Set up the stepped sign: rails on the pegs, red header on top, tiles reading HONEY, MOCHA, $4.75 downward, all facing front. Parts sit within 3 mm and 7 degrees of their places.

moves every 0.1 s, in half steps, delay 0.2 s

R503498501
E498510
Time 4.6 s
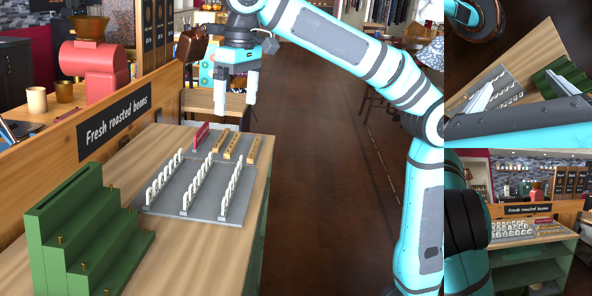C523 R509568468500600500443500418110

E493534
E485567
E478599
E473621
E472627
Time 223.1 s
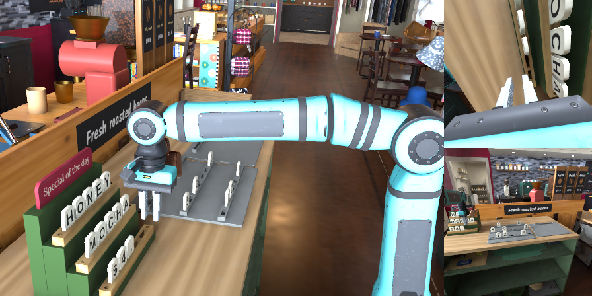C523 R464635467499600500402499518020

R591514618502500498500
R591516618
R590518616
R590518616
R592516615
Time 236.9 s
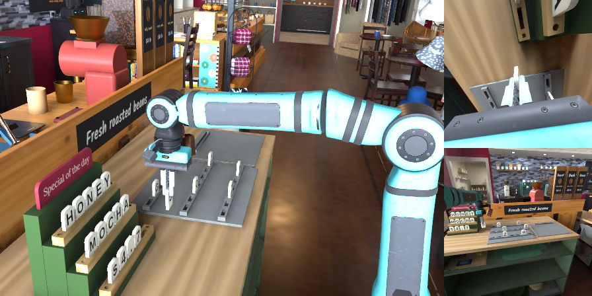C523 R468636496501600504402500519007

R451508398
R460514414
R474520442
R487520468
R495514487
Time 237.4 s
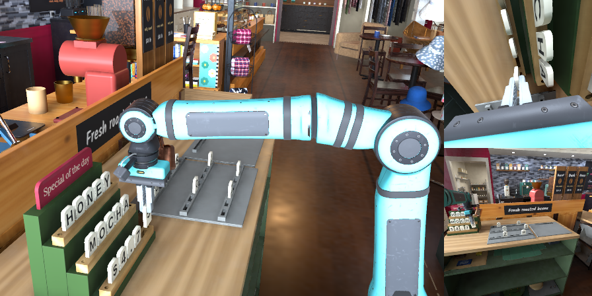C523 R458637475502600507402500518007

hold
hold
hold
R504498499
hold
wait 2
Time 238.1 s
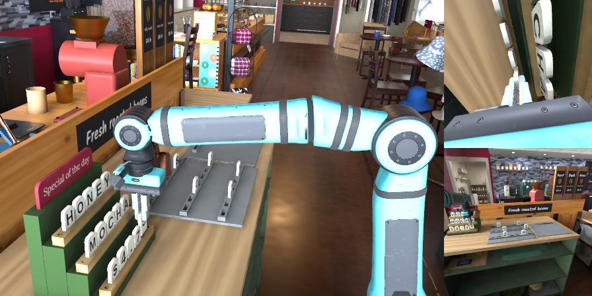C523 R456640472501600506402500518007

hold
R505496503
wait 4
R502500500502498502500
R500504500
R500508498
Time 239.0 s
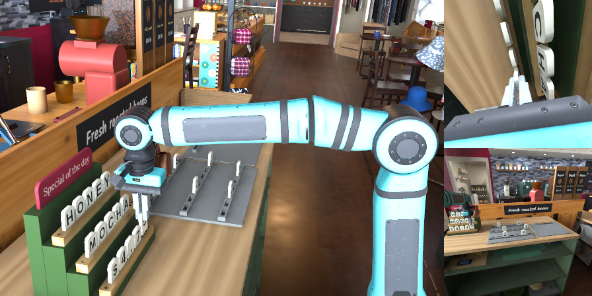C523 R457640472501600506402500518007

R500506498502500502500
R502506500498500502500
R505506503493500504500
R505506505486500503500
R503508506
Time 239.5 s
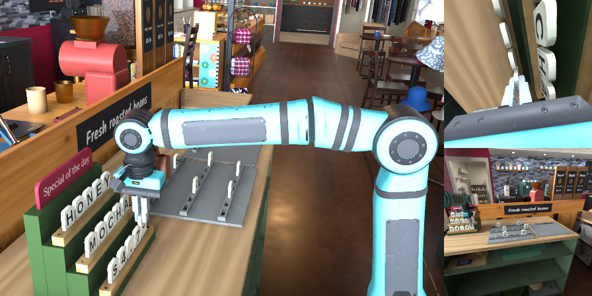C523 R456641472501600508402499518007

R503510504492500501500
R502512502
R504510501
R504506501
hold
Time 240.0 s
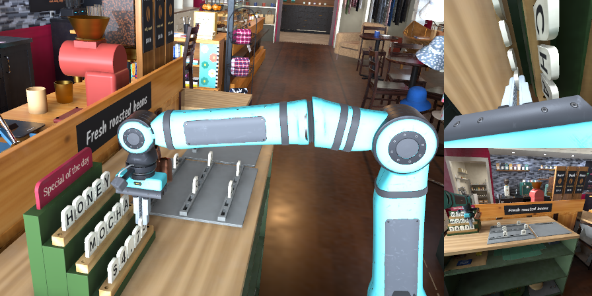C523 R456644473499600501402499518007

hold
hold
R502498500500500500513
hold
hold
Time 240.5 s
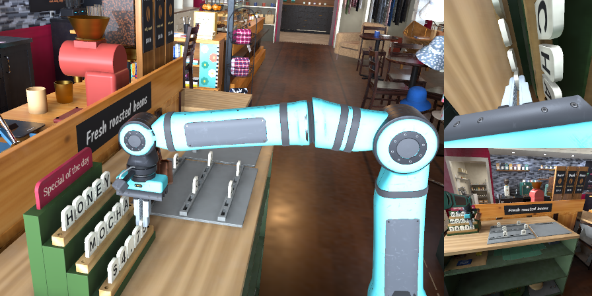C523 R457645473499600501402499518007

hold
R502492502
R502480502
R504458501
R506424499
R510392498
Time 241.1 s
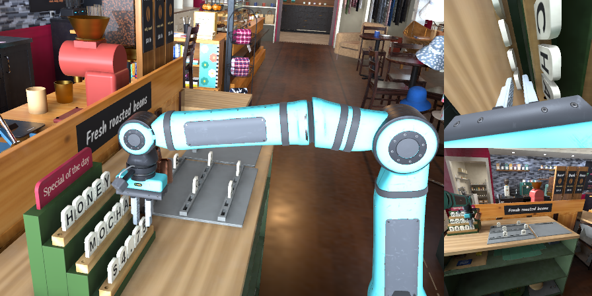C523 R456643473499600501402499518020

R516370497
R524360496
R535358494
R547358489498500498540
R557362488498500498540
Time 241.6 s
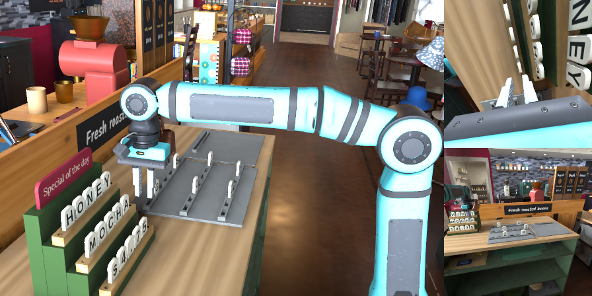C523 R459622472499600501402499518020

R563368487498500498540
R563380487500500498540
R557398488500500498540
R545424490500500498522
R529452491
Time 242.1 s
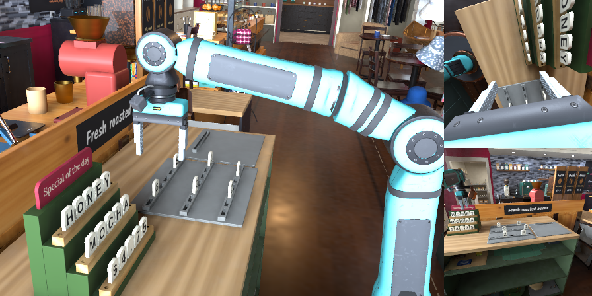C523 R469596470500600500402500518098

R511488494
R495516497
R490530500
R490530502
R496520501
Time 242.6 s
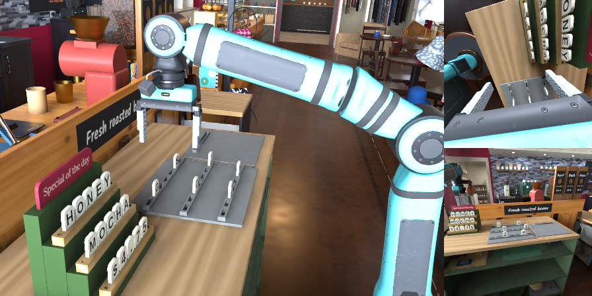C523 R473590468500600500402500518110

hold
hold
hold
hold
hold
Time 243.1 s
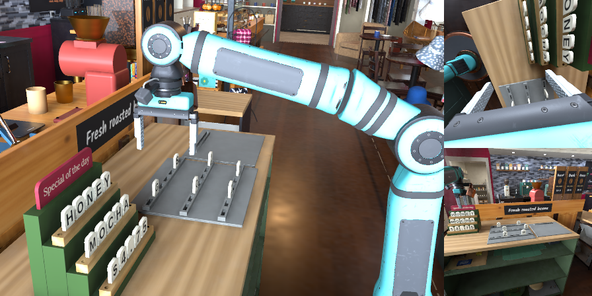C523 R472594469500600500402500518110

hold
hold
hold
hold
hold
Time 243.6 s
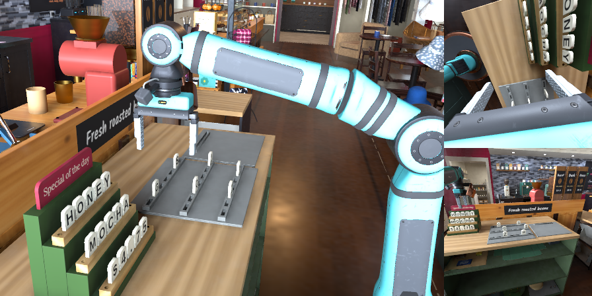C523 R472594469500600500402500518110

done
